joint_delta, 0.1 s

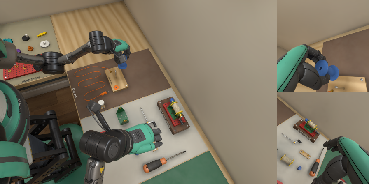R joints 42 73 -12 136 68 -92 47, 422 -262 229, 0 0 -100, 100 0 0, 96, tips 15 -12 123, 21 106 124, 4 106 125, -13 107 122, -28 104 102. L joints 45 9 -30 109 -8 -114 45, 540 123 145, 4 5 -100, -91 -42 -6, 19, tips 15 -28 124, 24 -63 125, 6 -60 124, -10 -43 56, -22 -42 51. Torso joints 238. Base. Camera 331 -373 785, 27 42 -87, 89 -45 6

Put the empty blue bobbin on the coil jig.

R500501502501501500500500 L418340592520285521354485t501492498i499506498m500504498r500500500l500500500 B500500500
